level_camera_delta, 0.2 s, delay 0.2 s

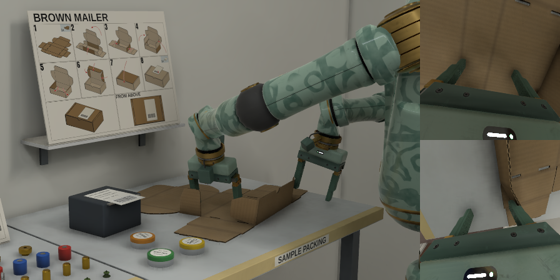R 265 447 1673, -20 97 11, -85 -23 47, 79. L 21 463 1601, 13 96 23, 88 0 -48, 103. Base. Camera 1280, 0 19 98, 100 -1 0

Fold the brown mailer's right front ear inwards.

R462496495490500489505 L501509499499500499501 B500500500
